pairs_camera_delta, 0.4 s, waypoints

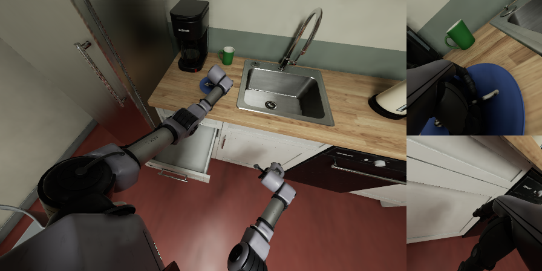R 378 210 801, 2 41 91, 81 -54 23, 96, tips 15 -12 123, 26 105 124, 5 106 125, -16 106 122, -40 102 103. L 97 -315 882, 2 39 92, -15 91 -39, 10, tips 15 -29 107, 22 -64 110, 5 -44 74, -11 -40 66, -27 -38 60. Base. Camera 1520, 0 -50 -86

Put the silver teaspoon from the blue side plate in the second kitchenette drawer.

R: position x=+0 y=+0 z=+0 | L: position x=+0 y=+2 z=+1 grip=-7 thumb thumb_x=+0 thumb_y=-4 thumb_z=+1 index index_x=+0 index_y=+7 index_z=+0 middle middle_x=+0 middle_y=+0 middle_z=+0 ring ring_x=+0 ring_y=+0 ring_z=+0 little little_x=+0 little_y=+0 little_z=+0 | base forward=+0 left=+0 turn_left=+0.0
